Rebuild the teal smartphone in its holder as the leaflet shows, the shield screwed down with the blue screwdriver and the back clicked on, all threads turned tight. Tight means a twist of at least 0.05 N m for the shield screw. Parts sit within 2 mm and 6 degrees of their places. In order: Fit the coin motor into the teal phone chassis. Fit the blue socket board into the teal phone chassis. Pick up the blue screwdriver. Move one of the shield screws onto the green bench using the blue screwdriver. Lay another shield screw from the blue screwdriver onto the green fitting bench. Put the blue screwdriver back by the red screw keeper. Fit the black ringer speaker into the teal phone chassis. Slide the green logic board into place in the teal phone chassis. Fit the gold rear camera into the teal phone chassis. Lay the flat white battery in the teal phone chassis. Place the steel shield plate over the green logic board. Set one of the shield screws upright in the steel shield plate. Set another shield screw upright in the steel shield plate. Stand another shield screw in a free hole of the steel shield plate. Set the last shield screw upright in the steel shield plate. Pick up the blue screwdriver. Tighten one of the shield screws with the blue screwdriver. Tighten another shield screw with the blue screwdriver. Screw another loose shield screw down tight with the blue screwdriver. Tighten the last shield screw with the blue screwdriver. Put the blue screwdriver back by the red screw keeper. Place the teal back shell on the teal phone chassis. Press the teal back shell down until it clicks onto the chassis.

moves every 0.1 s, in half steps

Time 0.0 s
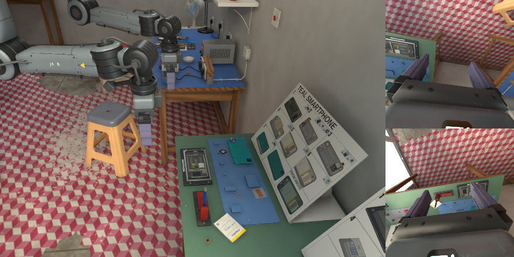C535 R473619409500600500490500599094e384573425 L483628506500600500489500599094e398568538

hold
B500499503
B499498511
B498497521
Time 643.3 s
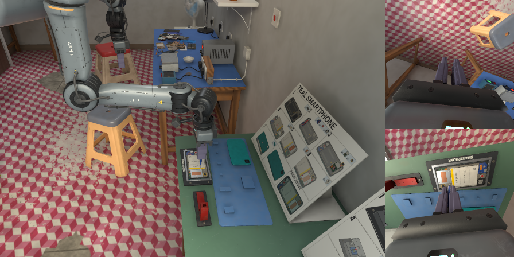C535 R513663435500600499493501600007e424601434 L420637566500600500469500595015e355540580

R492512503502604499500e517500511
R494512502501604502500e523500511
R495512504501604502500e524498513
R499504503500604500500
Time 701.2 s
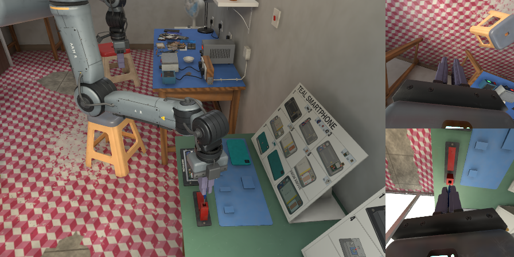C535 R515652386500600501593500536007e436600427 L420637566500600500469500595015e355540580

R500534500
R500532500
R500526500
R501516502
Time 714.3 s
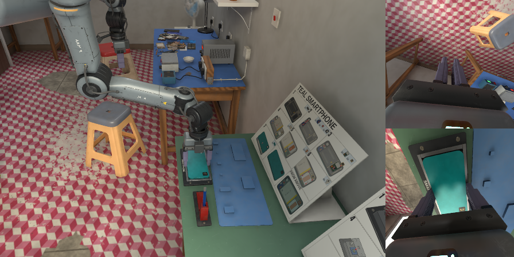C535 R510679444500600500600500510074e428600450 L420637566500600500469500595015e355540580

hold
R500502500
hold
hold
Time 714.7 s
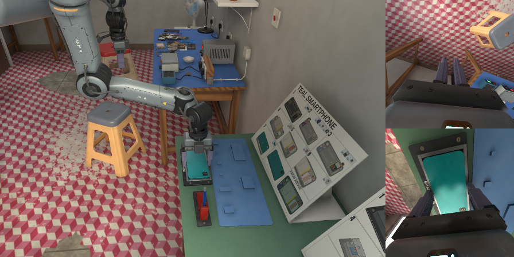C535 R510679444500600501600500510081e428600450 L420637566500600500469500595015e355540580

R499494498
R499482498
R500482500
R500492500
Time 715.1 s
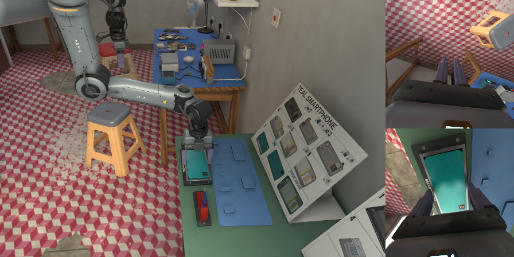C535 R510677444500600500599500510081e427600448 L420637566500600500469500595015e355540580

R500498500
hold
R500500500
R498500501500500500495
hold
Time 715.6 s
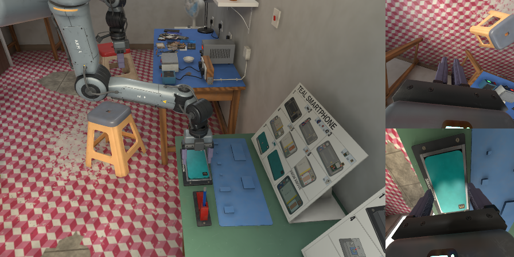C535 R510676444500600500599500510081e427600448 L420637566500600500469500595015e355540580

R500498500498498501500
hold
R500500500500500500495
hold
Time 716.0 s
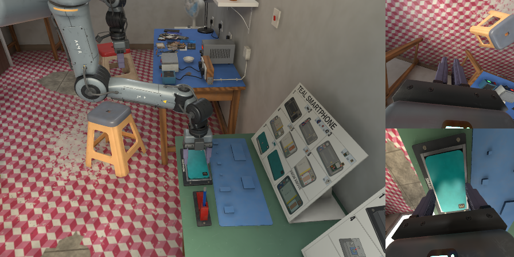C535 R510676444500600500599500511071e427600447 L420637566500600500469500595015e355540580

R501500502500500500495
hold
R500502500500500500495
R500508500
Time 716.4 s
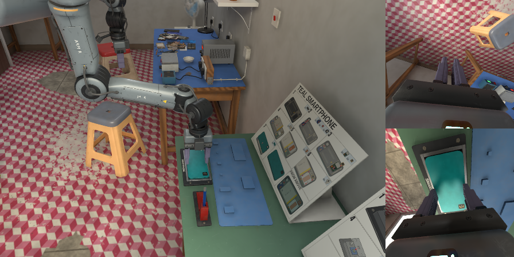C535 R510676444500600500599500511061e427600447 L420637566500600500469500595015e355540580

R500512500500500500495
R497512499
R496508499500500500495
hold
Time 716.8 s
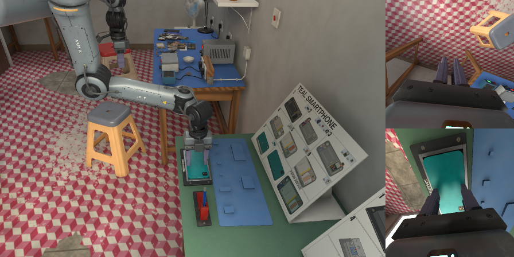C535 R510678444500600500599500511051e427600449 L420637566500600500469500595015e355540580

R496506501500500500495
hold
R496506501500500500495
hold
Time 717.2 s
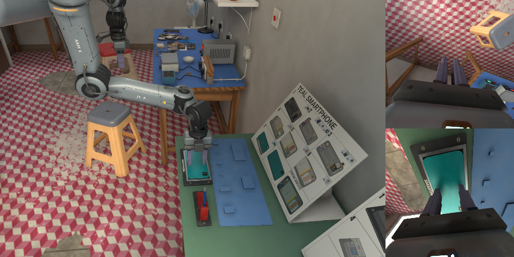C535 R510678444500600500599500511042e427600449 L420637566500600500469500595015e355540580

R496506499500500500495
R494512500
R492516501500500500495
R489520499
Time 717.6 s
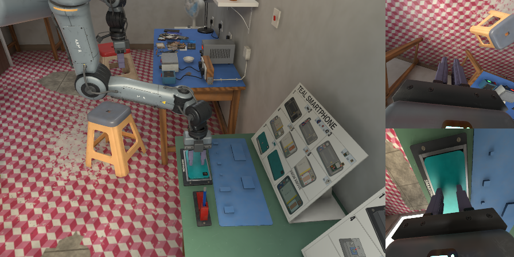C535 R510678444501600500599499511033e427600450 L421637566500600500469500595015e355540580

R485524501501500502495
R483528500
R485530501499500503495
R484532501
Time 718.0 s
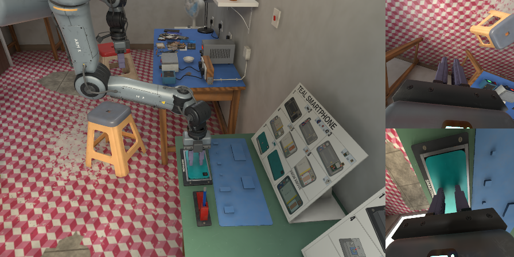C535 R509679444500600500599500511026e426600449 L421637565500600500469500595015e355540580

R487528500500500500495
R492522501
R498514501501500502495
R503508501
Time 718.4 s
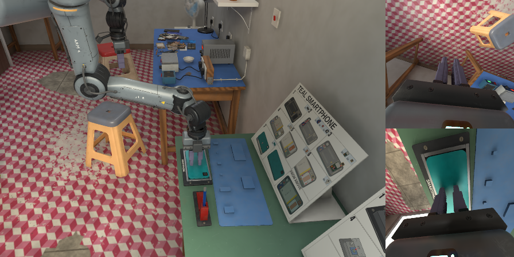C535 R509678444500600500599500510019e426600449 L420637565500600500469500595015e355540580

R504504501500500500495
R504504501
R503504501499500498496
hold
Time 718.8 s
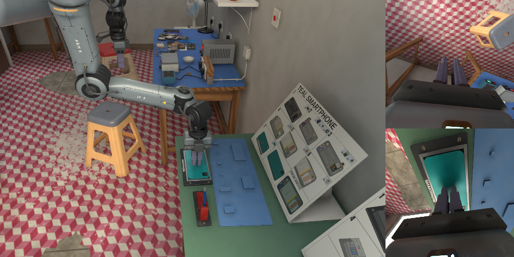C535 R510678444500600500599500510009e427600449 L420637566500600500469500595015e354540580

R498502501500500500497
hold
R500504500500500500497
R500496500
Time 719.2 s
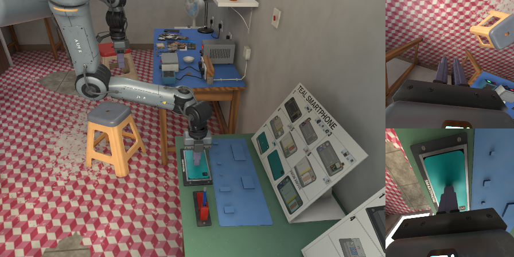C535 R510678444500600500599500510000e427600449 L420637566500600500469500595015e355540580

R498480501
R494462502500500500540
R486448503500500500540
R475440508500500500540
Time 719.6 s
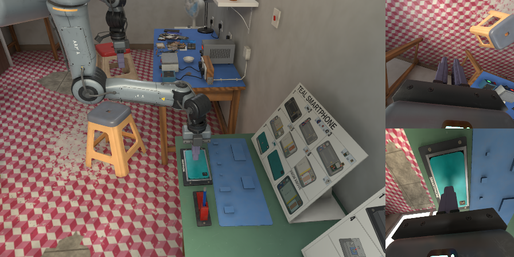C535 R508671444500600500599500511000e425601442 L420637566500600500469500595015e355540580

R466432512500500500540
R463432515500500500540
R468446513501500502540
R480464509501500502539
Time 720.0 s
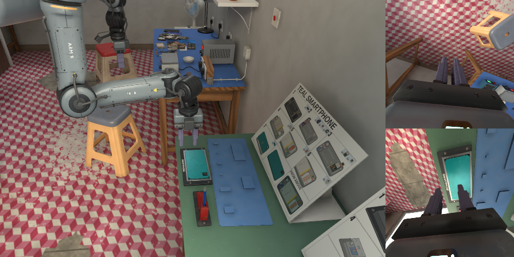C535 R501657447500600499599500510045e423600422 L420637566500600500469500595015e355540580

R491482505
hold
hold
hold
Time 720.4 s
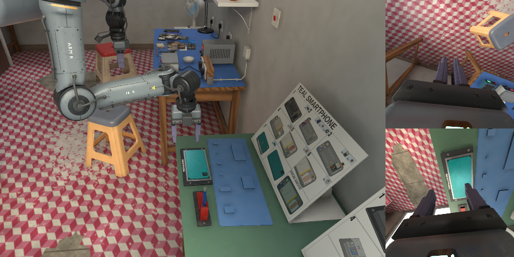C535 R500655448500600500599500510070e423599419 L420637566500600500469500595015e355540580

hold
hold
hold
hold
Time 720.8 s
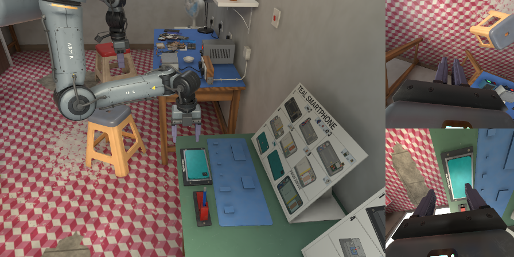C535 R500655448500600500599500510070e423599419 L420637566500600500469500595015e355540580

hold
hold
hold
hold
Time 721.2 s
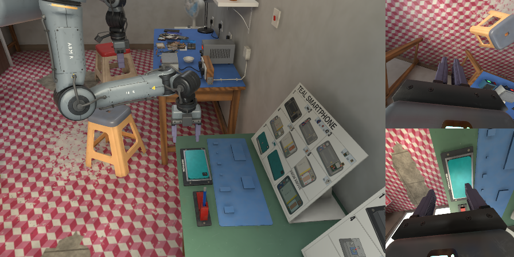C535 R500655448500600500599500510070e423599419 L420637566500600500469500595015e355540580

done
